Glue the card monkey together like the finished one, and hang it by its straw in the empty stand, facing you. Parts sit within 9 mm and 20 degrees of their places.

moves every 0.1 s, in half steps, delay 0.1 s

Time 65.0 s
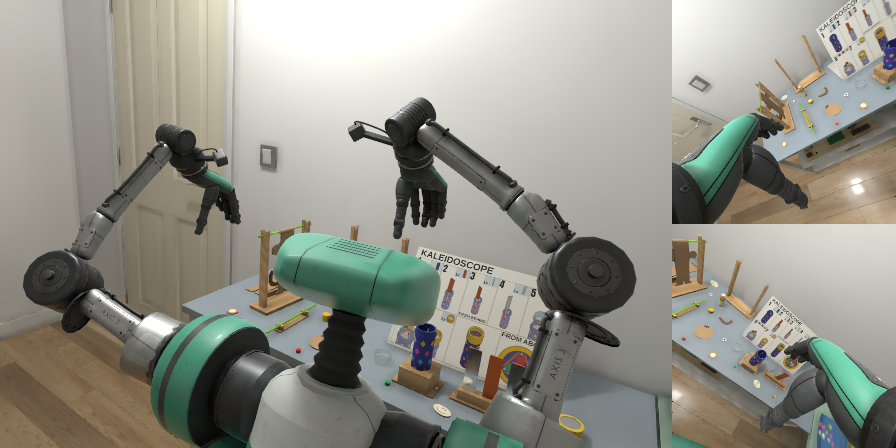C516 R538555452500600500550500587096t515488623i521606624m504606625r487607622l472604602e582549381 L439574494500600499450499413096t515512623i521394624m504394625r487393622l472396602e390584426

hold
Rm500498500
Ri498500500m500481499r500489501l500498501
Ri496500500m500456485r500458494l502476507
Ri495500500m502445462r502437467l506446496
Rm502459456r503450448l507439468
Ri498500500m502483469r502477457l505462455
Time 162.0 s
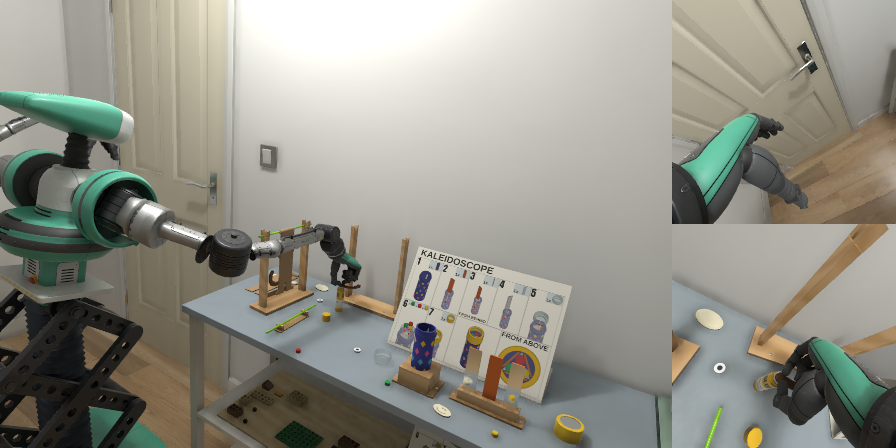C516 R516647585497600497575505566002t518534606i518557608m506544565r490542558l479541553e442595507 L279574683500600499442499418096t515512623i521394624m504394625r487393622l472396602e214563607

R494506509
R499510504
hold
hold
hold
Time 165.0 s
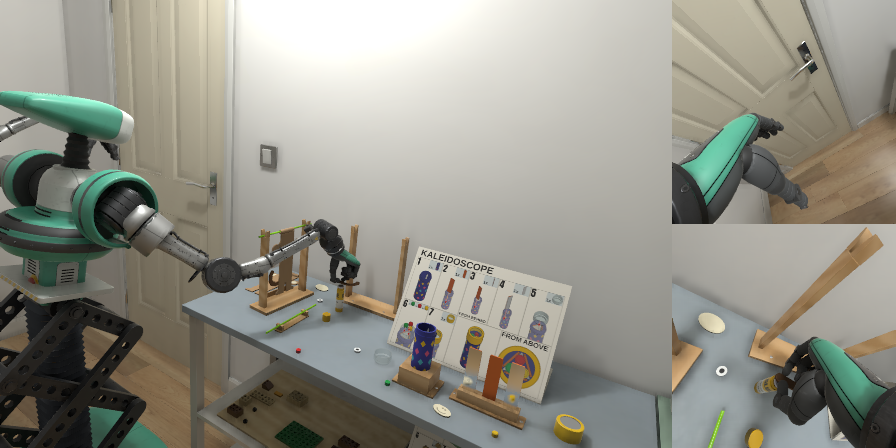C516 R515645586496600497576505565002t518534606i518557608m506544565r490542558l479541553e432619527 L279574683500600499442499418096t515512623i521394624m504394625r487393622l472396602e214563607

R498466498
R498434498
R498400500
R491380504
R479380506
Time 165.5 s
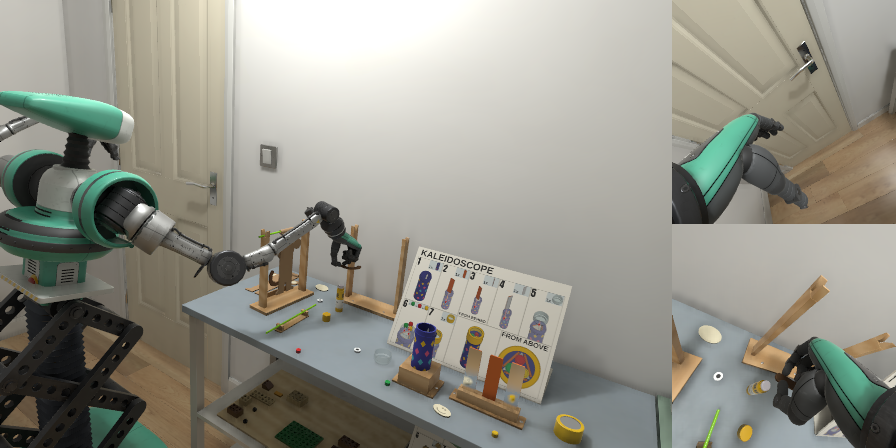C516 R514625587496600497576505565002t518534606i518557608m506544565r490542558l479541553e436612529 L279574683500600499442499418096t515512623i521394624m504394625r487393622l472396602e214563607

R456388516500498500500
R436400526
R413422535502496498500
R398444542e487516527
R389464546502496500500
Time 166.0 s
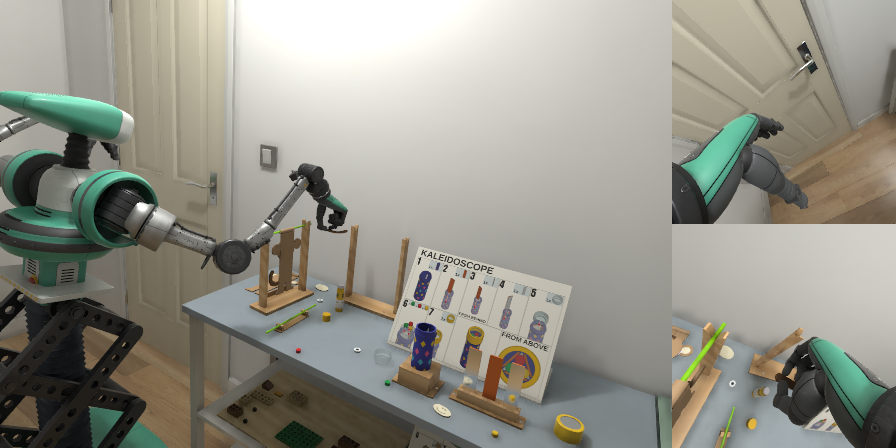C516 R496601594498600497574503567002t518534606i518557608m506544565r490542558l479541553e437609534 L279574683500600499442499418096t515512623i521394624m504394625r487393622l472396602e214563607

R385474548502496500500
R383480547500496500500
R383486547500496500500
R383502549502496500500e476522525
R389524548502496500500e485522499
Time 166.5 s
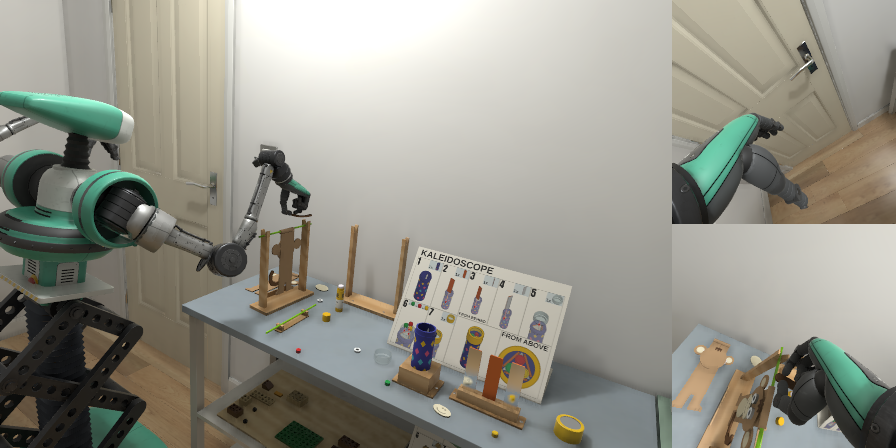C516 R469596605500600499573501569002t518534606i518557608m506544565r490542558l479541553e433613541 L279574683500600499442499418096t515512623i521394624m504394625r487393622l472396602e214563607

R409560538t501503499i501496497e492528467
R434594527500496502500e483544454
R462616515
R485626507
R496628503
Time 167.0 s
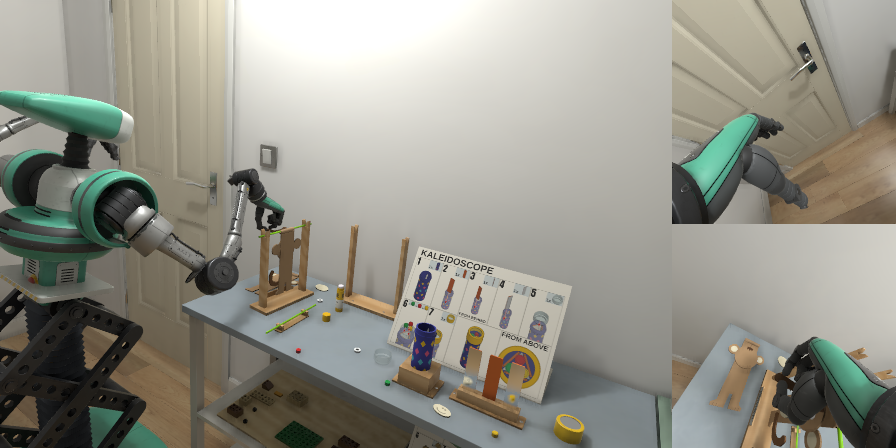C516 R451620612500600499571500571002t518533607i519557607m506544565r490542558l479541553e426626531 L279574683500600499442499418096t515512623i521394624m504394625r487393622l472396602e214563607

R500626502
R500624500
R500624500
R500620500
R500608500
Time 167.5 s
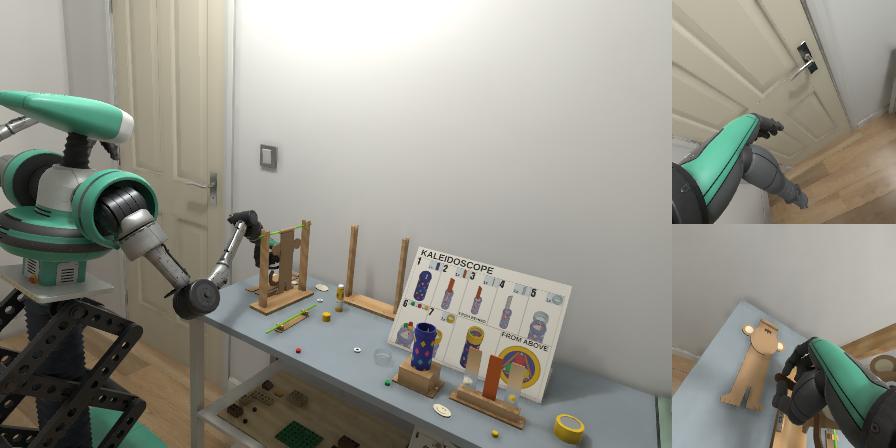C516 R451653612500600499571501571002t518533607i519557607m506544565r490542558l479541553e416636518 L279574683500600499442499418096t515512623i521394624m504394625r487393622l472396602e214563607

R500584500
R502556500
R500528500
hold
hold
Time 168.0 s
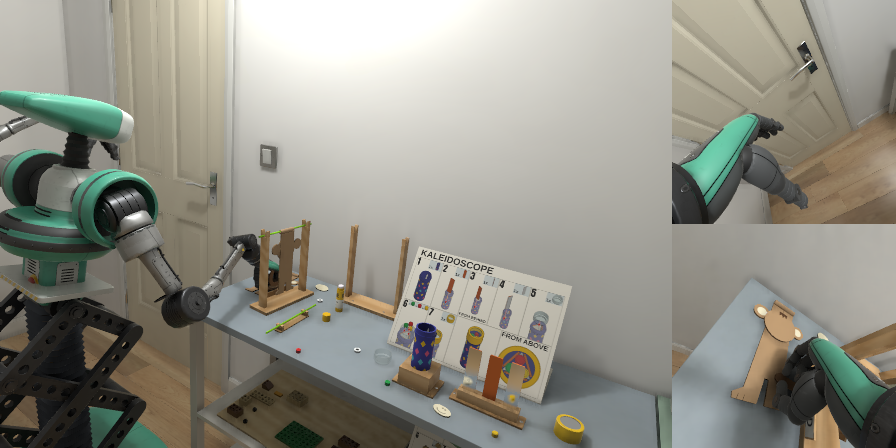C516 R451667612500600500571500571002t518533607i519557607m506544565r490542558l479541553e412638515 L279574683500600499442499418096t515512623i521394624m504394625r487393622l472396602e214563607

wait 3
R500500498
R500508498
R500516498
R500518498
R500514498
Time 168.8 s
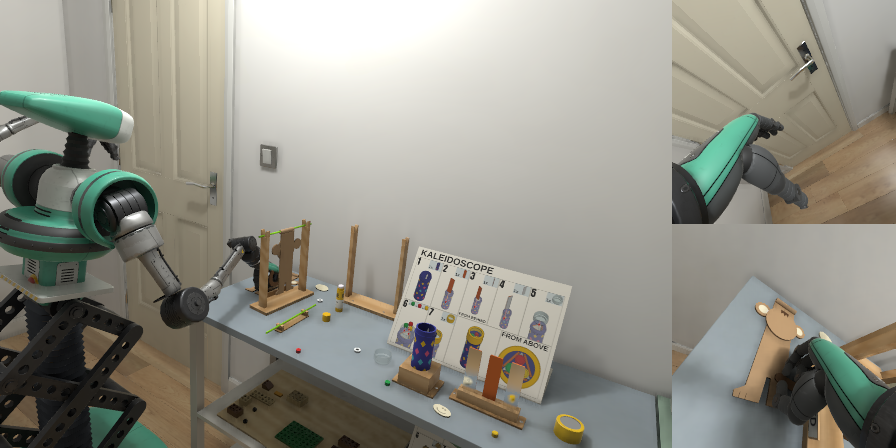C516 R451669612500600500571500571002t518533607i519557607m506544565r490542558l479541553e412639514 L279574683500600499442499418096t515512623i521394624m504394625r487393622l472396602e214563607

R500510500
hold
hold
hold
hold
hold
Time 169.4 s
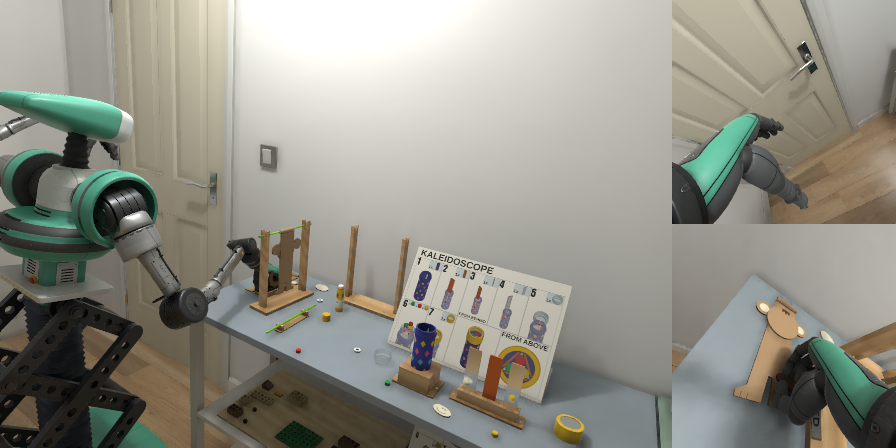C516 R451670612500600500571500571003t518533606i519557607m506544565r490542558l479541553e412639514 L279574683500600499442499418096t515512623i521394624m504394625r487393622l472396602e214563607

hold
R500504498
hold
hold
R500506500
Ri500497499
hold
hold
hold
hold
R500504498
hold
R500506500
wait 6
R500504498t499502499i500498499
Rt500499500i500499500
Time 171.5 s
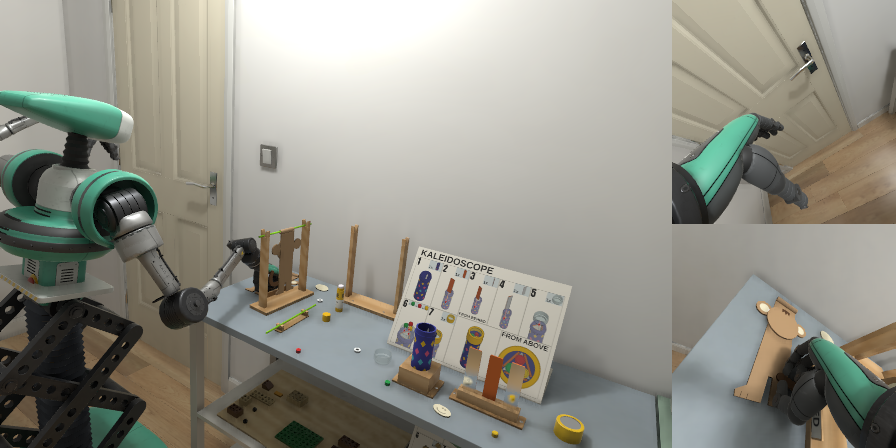C516 R451670612500600500571500571002t518533606i518558607m506544565r490542558l479541553e412639514 L279574682500600499442499418096t515512623i521394624m504394625r487393622l472396602e214563607

R500502498i500501500
R500500500t501498500i500502500
R500496500t500497501i499503500
R500490500t500496500i499504500
R500480500i499505500m500500502r500500502l500500502
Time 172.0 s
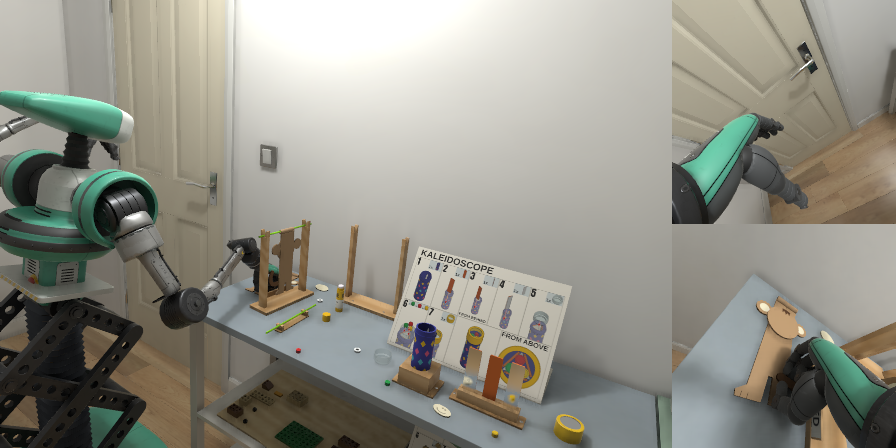C516 R450669612500600500571500571006t518531607i518560607m506544565r490542558l479541553e412639514 L279574683500600499442499418096t515512623i521394624m504394625r487393622l472396602e214563607

R500472500m500499505r500499505l500499504
R500472498t499500500m500500506
R500476500m500500506r500499504l501498503
R500484500m500500504r500499503l501499503
Rr500500502l500500502
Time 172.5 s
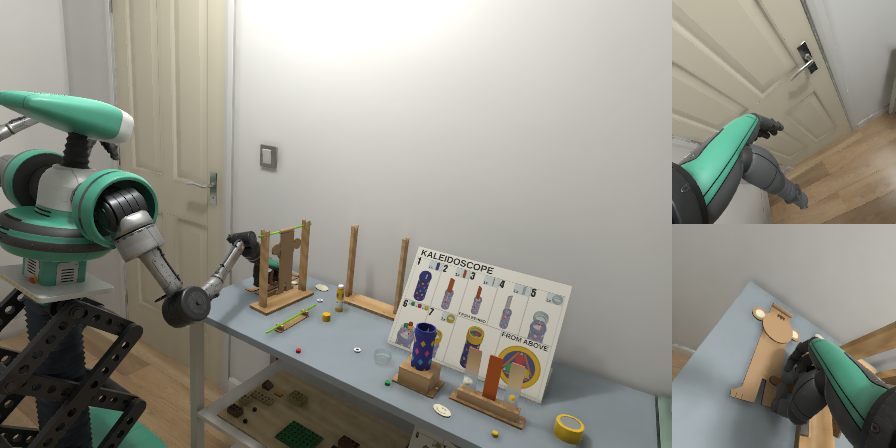C516 R450663612500600500571500571010t517529606i518564607m506544572r490541564l479539558e413638515 L279574683500600499442499418096t515512623i521394624m504394625r487393622l472396602e214563607

Rr500500502
Rm500500501
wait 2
B500504500
B500514501
B500527501
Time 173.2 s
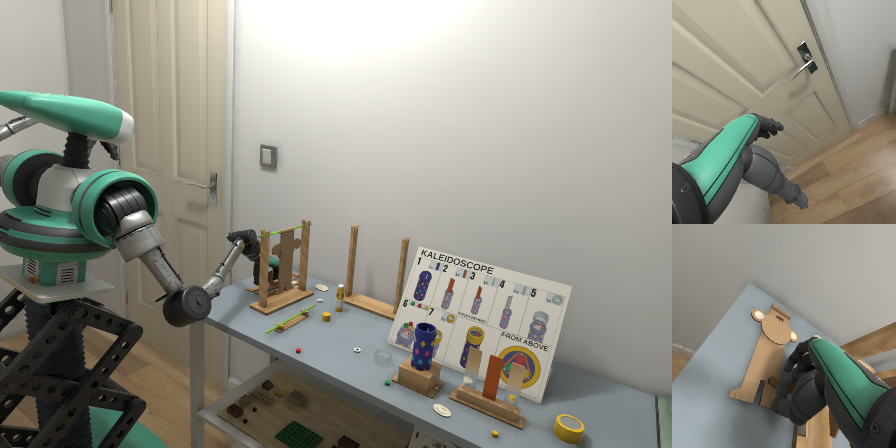C516 R450663612500600500571500571010t517529606i518565607m507544574r490540566l478539559e411638517 L279574683500600499442499418096t515512623i521394624m504394625r487393622l472396602e212563608

B500538502
B500542502
B500539502
B500528501
B500513500
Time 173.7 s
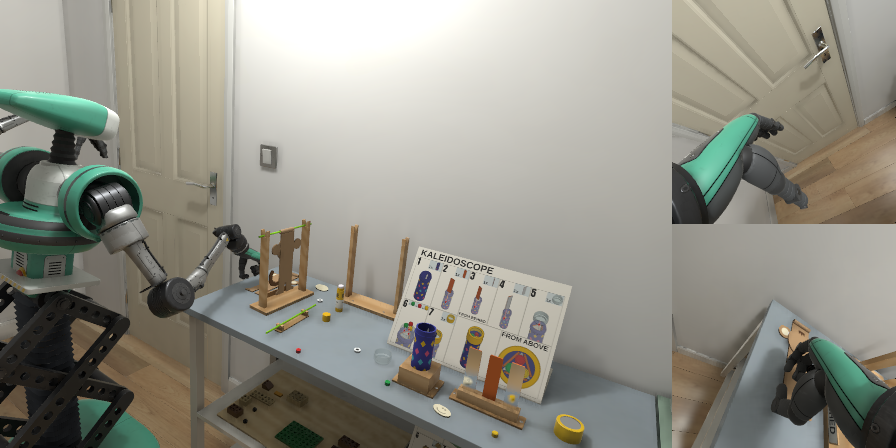C516 R432662625500600499570500571010t517529606i518565607m507544574r490540566l478539559e396638528 L260575695501600499443499418096t515512623i521394624m504394625r487393622l472396602e196563618

hold
hold
hold
hold
hold
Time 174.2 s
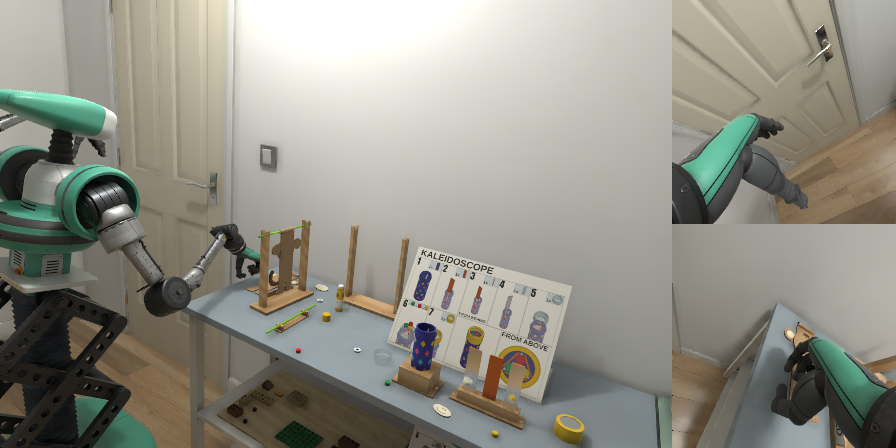C516 R433663625500600500570500571010t517529606i518565607m507544574r490540566l478539559e396638528 L261574694500600499443499418096t515512623i521394624m504394625r487393622l472396602e196563619

hold
hold
hold
hold
hold
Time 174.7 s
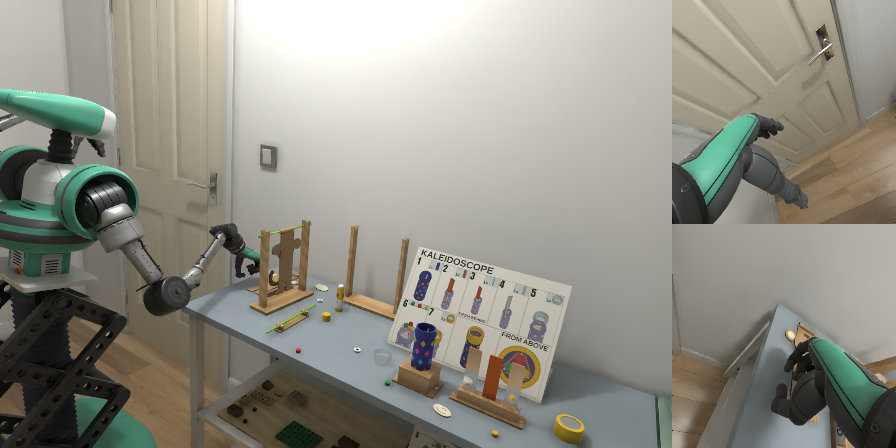C516 R432663625500600500570500571010t517529606i518565607m507544574r490540566l478539559e395638528 L260574695500600499443499418096t515512623i521394624m504394625r487393622l472396602e195563619

R500498500 L498498500
R500496500e502506502 Le503506504
Re507514503 Le503516507
Re509522504 L502498498e506524511
Re512528508 Le509530515
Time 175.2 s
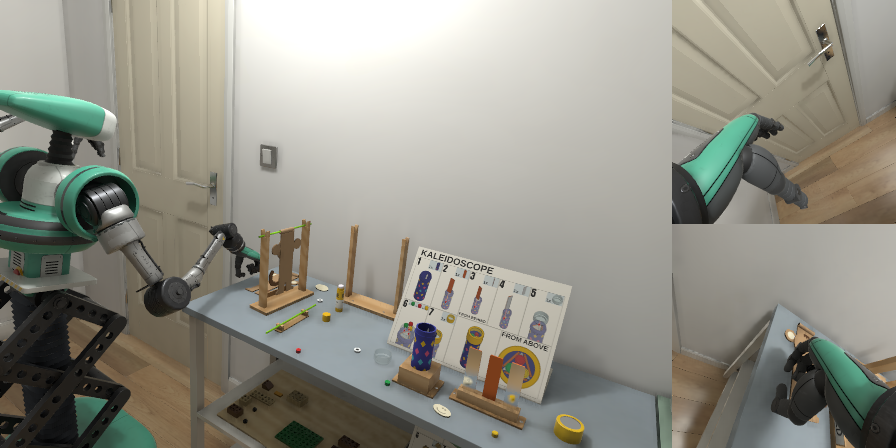C516 R432662625500600500570500571010t517529606i518565607m507544574r490540566l478539559e396639529 L260574695500600499443499418096t515512623i521394624m504394625r487393622l472396602e196564619

R500496500e514534510 Le512536520
Re517538513 Le513542526
Re519540515 Le515544528
R500498500e519542517 Le518546531
Re520544519 Le519546535
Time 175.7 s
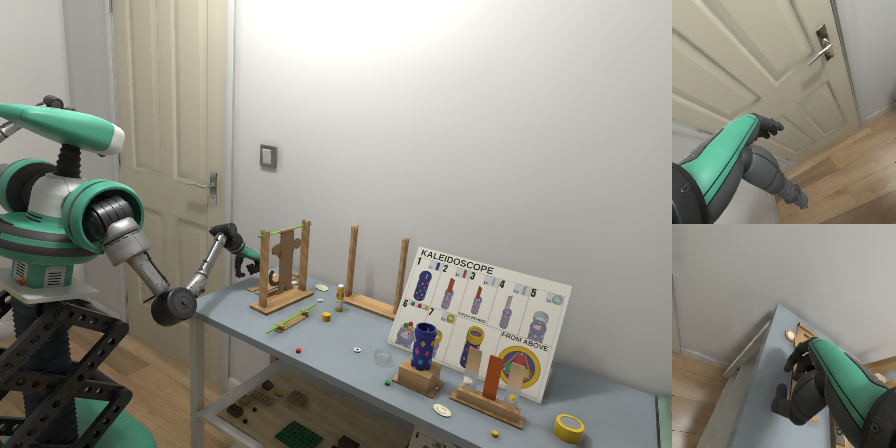C516 R432662625500600500571500571010t517529606i518565607m507544574r490540566l478539559e401650532 L260574695500600499443500418096t515512623i521394624m504394625r487393622l472396602e200576626

Re520542521 Le519544533
R500498500e520538519 L500500498e518536529
Re516532517 Le516526521
R500500498e513526514 L500500498e512516512
Re510518510 L500500500e507508505
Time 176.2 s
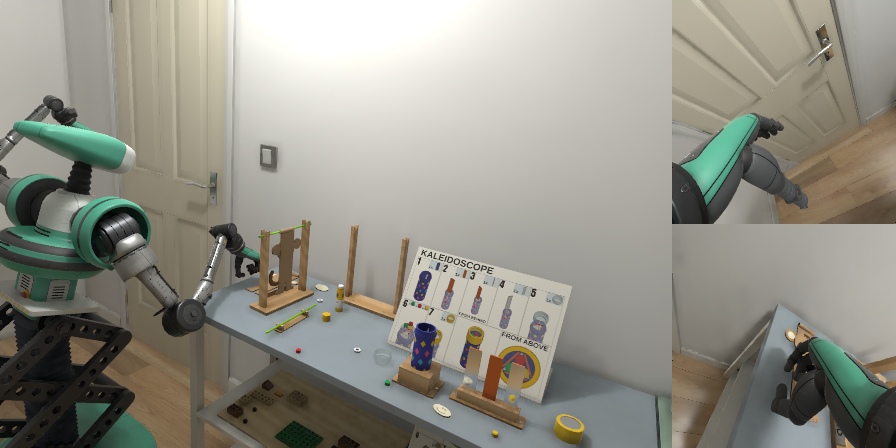C516 R432662625500600500570500571010t517529606i518565607m507544574r490540566l478539559e405660537 L260574695500600499443500418096t515512623i521394624m504394625r487393622l472396602e204585633

R500502500 L500502500
L500500500
hold
hold
hold
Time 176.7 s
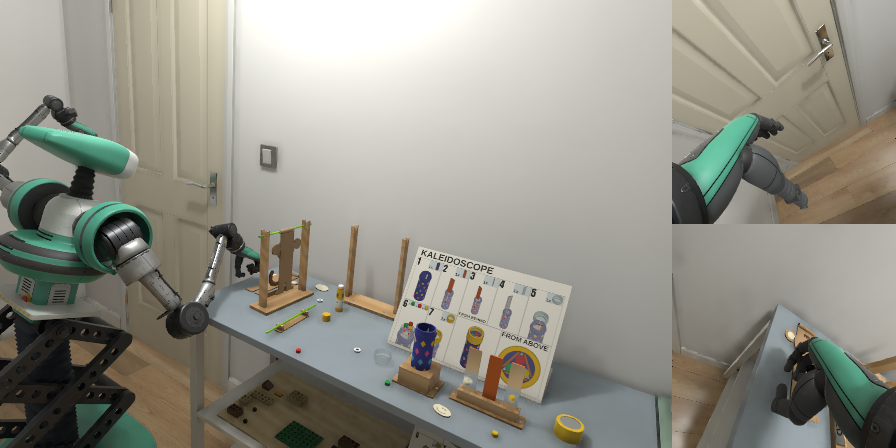C516 R432662625500600500570500571010t517529606i518565607m507544574r490540566l478539559e406661538 L260574695500600499443500418096t515512623i521394624m504394625r487393622l472396602e205585633

hold
R498482490t499495500i499505500
R496460478498502498500t499490500i499510500
R499432472497504496500t498490501i498512500
R503416473497504496500t499492501
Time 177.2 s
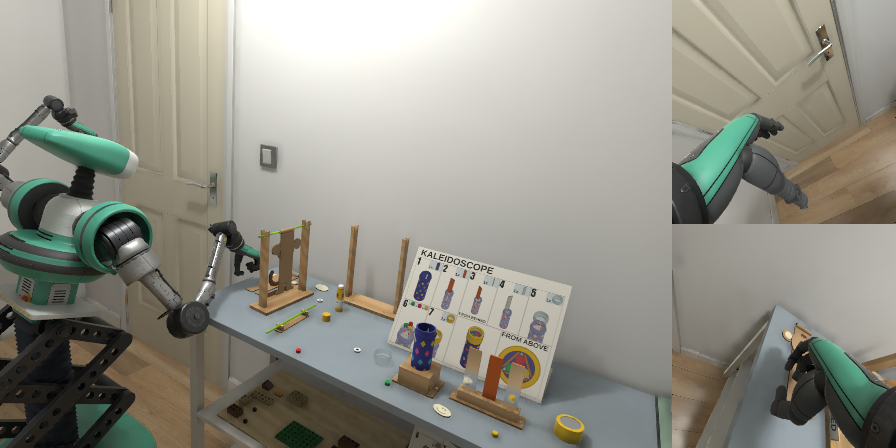C516 R432657622501600499571500570021t516522606i517572607m506544574r490540566l478539559e408659539 L260574695500600499443499418096t515512623i521394624m504394625r487393622l472396602e204585633

R515402485498504498500e559444530
R529398501496506499500t500498500e578414526
R545404524495506497500e577396528
R555414544498504498500e561394533
R560428560498504498500e544404540
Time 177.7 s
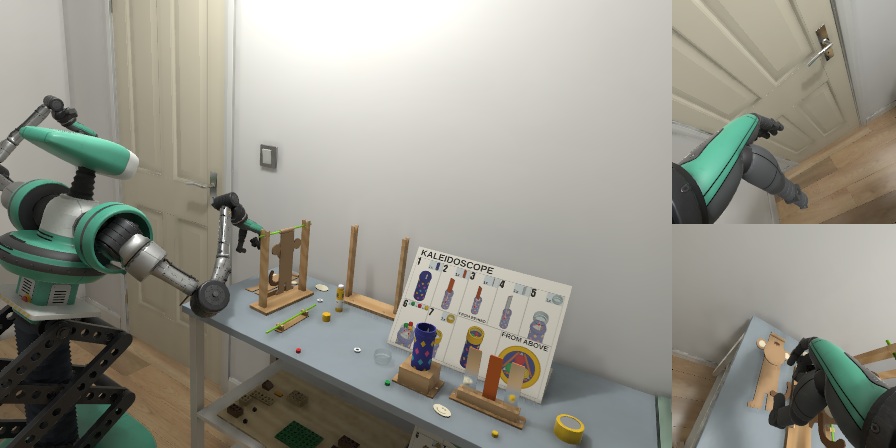C516 R439632623504600496574500567029t516516607i516578607m506544574r490540566l478539559e425637547 L260574695500600499443499418096t515512623i521394624m504394625r487393622l472396602e205585633

R564438567e525424556
R561446566500502498500e508444564
R554454561500502498500
R542464547
R526476532
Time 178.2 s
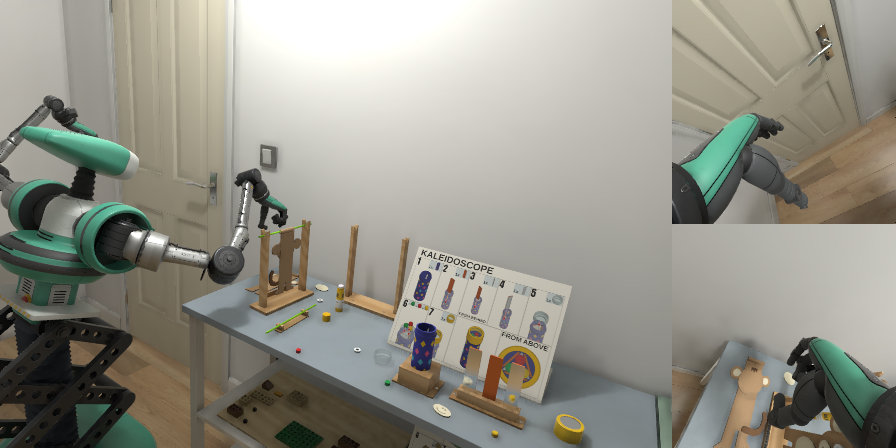C516 R453618638504600493576501565029t516516607i516578607m506544574r490540566l478539559e428623559 L260574695500600499443499418096t515512623i521394624m504394625r487393622l472396602e205585633

R514490518502500498500
hold
hold
R498500500
hold
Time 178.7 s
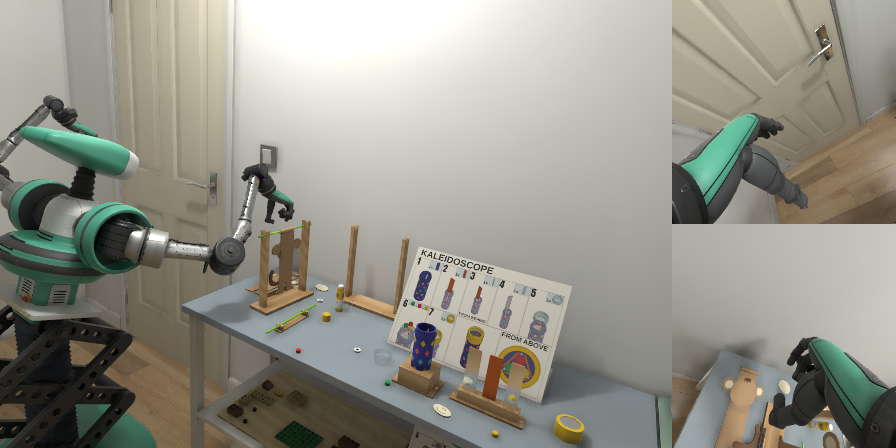C516 R457615642505600493576500565029t516516607i516578607m506544574r490540566l478539559e427620564 L260574695500600499443499418096t515512623i521394624m504394625r487393622l472396602e205585633

hold
Re495508507
Re486522523
R500500500e476532535
Re471534540
Re467530543
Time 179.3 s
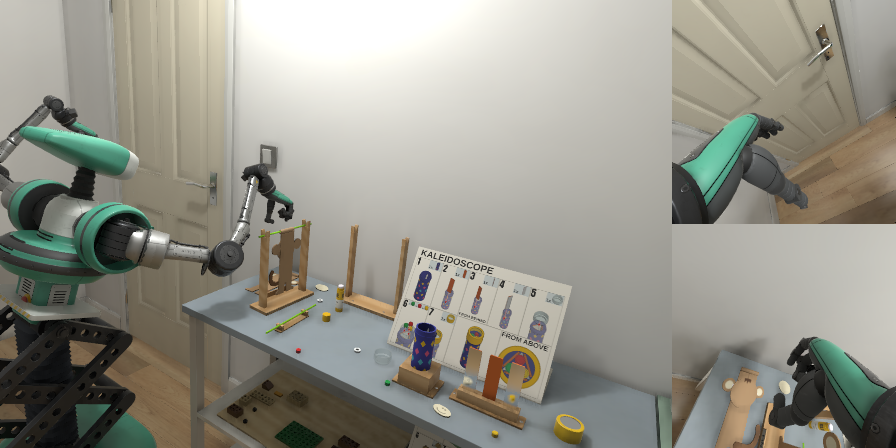C516 R457615642505600494576500565029t516516607i516578607m506544574r490540566l478539559e423625570 L260574695500600499443499418096t515512623i521394624m504394625r487393622l472396602e205585633

Re474524533
hold
hold
hold
hold
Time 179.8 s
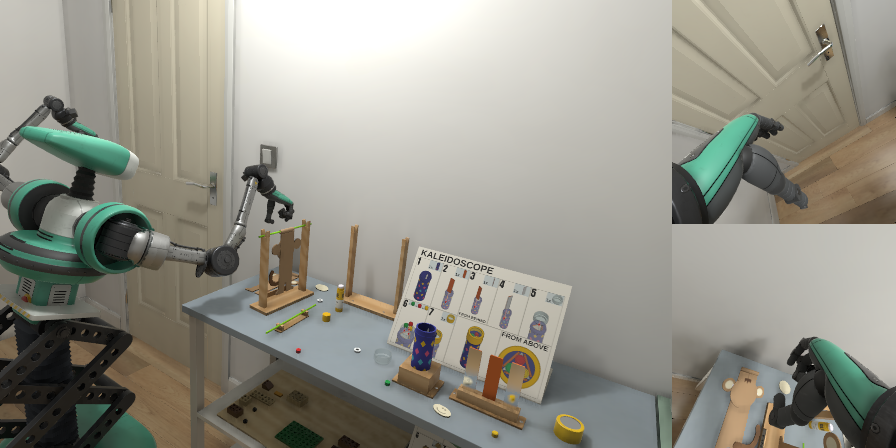C516 R457615642505600494576500565029t516516607i516578607m506544574r490540566l478539559e420628575 L260574695500600499443499418096t515512623i521394624m504394625r487393622l472396602e205585633

R502502500
R515516495498504498500
R530534488495508497500
R550554482493512493500
R565570477490514492500
R573580476488516490500
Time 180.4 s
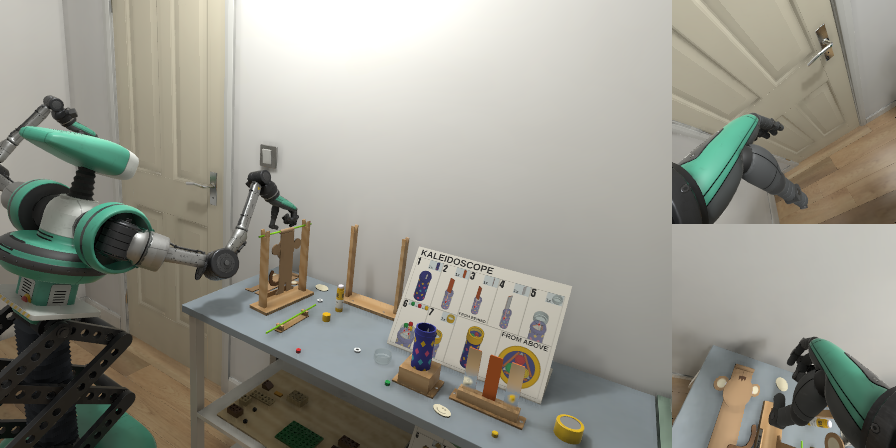C516 R465623639508599489580500560029t516516607i516578607m506544574r490540566l478539559e421632570 L260574695500600499443499418096t515512623i521394624m504394625r487393622l472396602e205585633

R577584475488516490500
R578586473486518490500
R578586473486518492500
R578586473486518492500
R577586475486518490500
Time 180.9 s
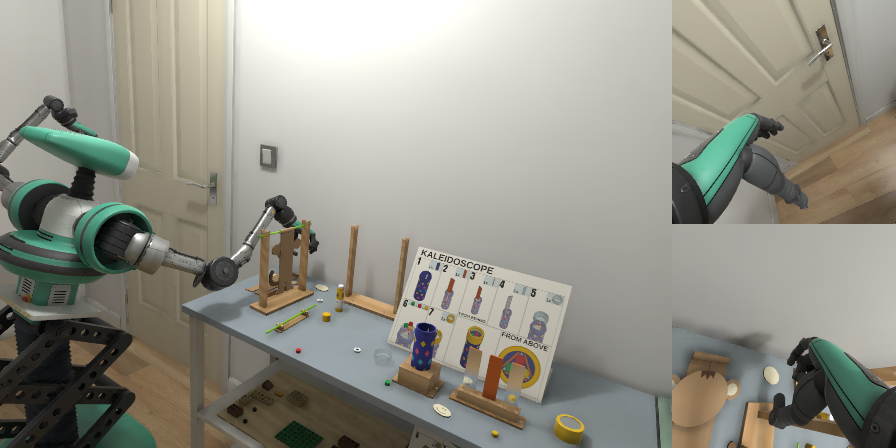C516 R485646632512596475588501547029t516516607i516578607m506544574r490540566l478539559e421635565 L260574695500600499443499418096t515512623i521394624m504394625r487393622l472396602e205585633

R571582476488516492500
R559576481491512494500
R539562489493508495500
R516546497497504496500
R502524502
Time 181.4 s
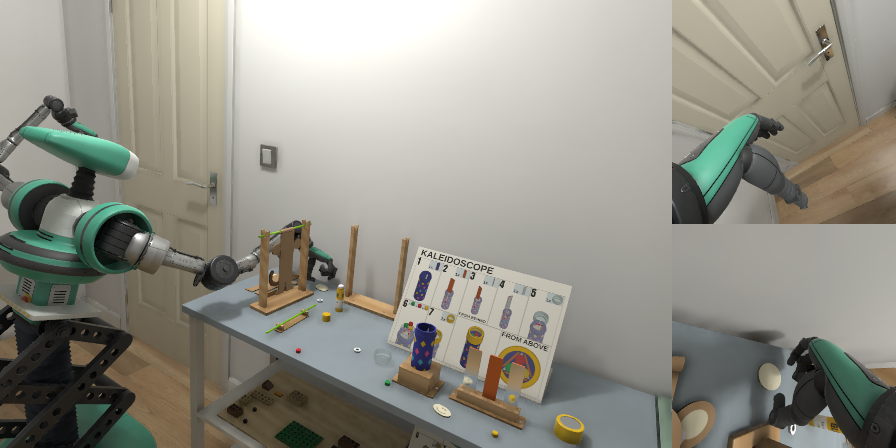C516 R500664626513593465593501537029t516516607i516578607m506544574r490540566l478539559e421635567 L260574695500600499443499418096t515512623i521394624m504394625r487393622l472396602e205585633

hold
R500498500
hold
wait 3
R498502502500498500500
R496506503500496500500
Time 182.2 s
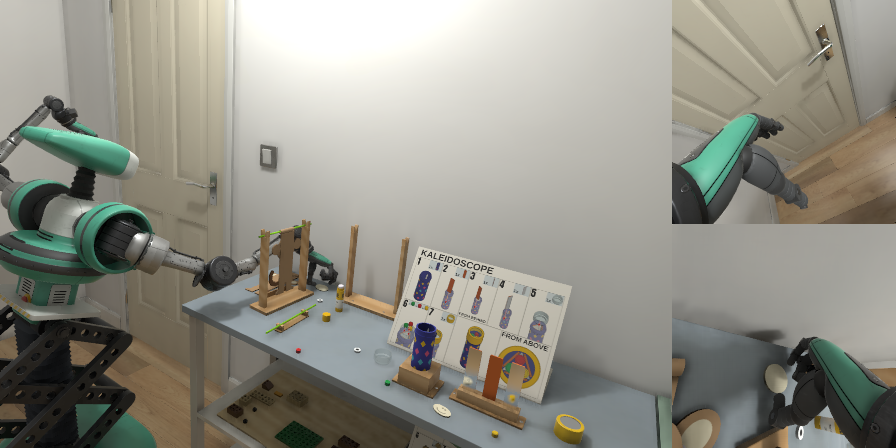C516 R500667627514593465593500537029t516516607i516578607m506544574r490540566l478539559e420636567 L260574695500600499443499418096t515512623i521394624m504394625r487393622l472396602e205585633

R496510503500496500500
R498510500
R500508500
R500504500
R500504500
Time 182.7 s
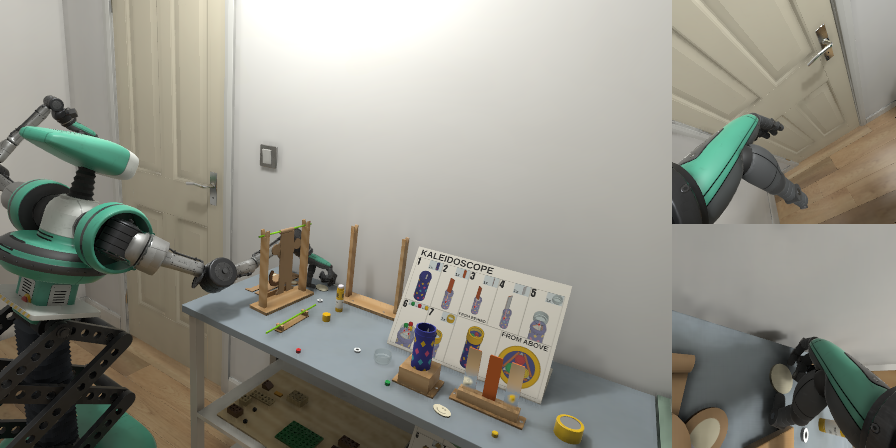C516 R500670627515593465592500538029t516516607i516578607m506544574r490540566l478539559e420637567 L260574695500600499443499418096t515512623i521394624m504394625r487393622l472396602e205585633

R500504500
R500504500
R500500500
hold
hold
Rt501500500
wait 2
Rt501504499i500496500
Rt501505499i501495500
Rt501506499
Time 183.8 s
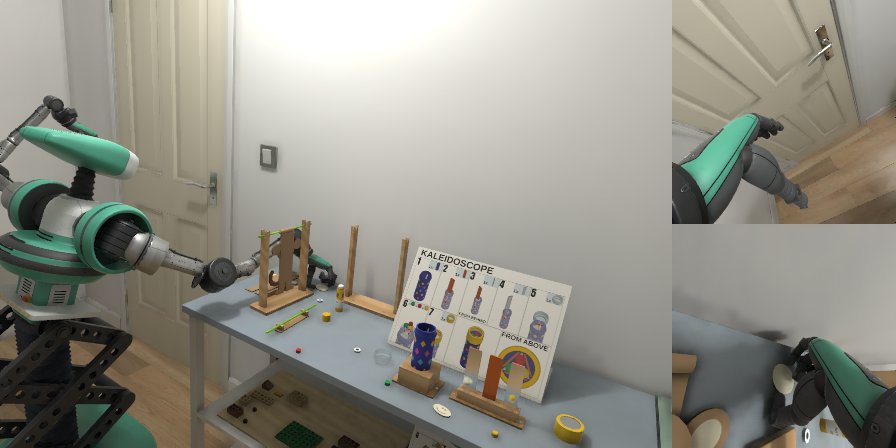C516 R500670627514593465592500538028t516517607i516577607m506544574r490540566l478539559e420637567 L260574695500600499443499418096t515512623i521394624m504394625r487393622l472396602e205585633

Ri501495500
Rt500502500i500495500
R500502500t500499500i500498499
Rt499501500i500497499m500500497r500500497l501500498
hold
